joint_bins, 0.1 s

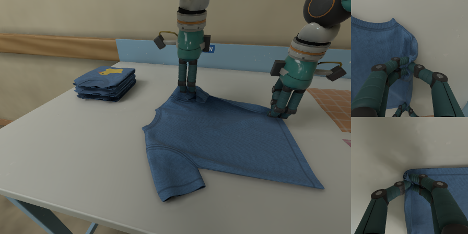R joints 79 35 -74 63 76 -72 -136, 599 -144 825, 15 0 -99, -99 -1 -15, 0, tips 0 -5 142, 12 7 144, -12 8 144. L joints 92 32 -88 64 -92 70 52, 591 85 869, 15 0 -99, 99 1 15, 0, tips 0 5 142, 12 -8 144, -12 -5 144. Torso joints 483. Base. Head 14 35. Camera 193 22 1055, 79 20 -58, 25 -97 0

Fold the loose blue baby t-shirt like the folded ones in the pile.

128 129 128 130 128 128 129 1 128 128 128 128 128 128 128 128 128 128 131 127 135 126 127 133 0 128 128 128 128 128 128 128 128 128 128 128 128 128 128 128
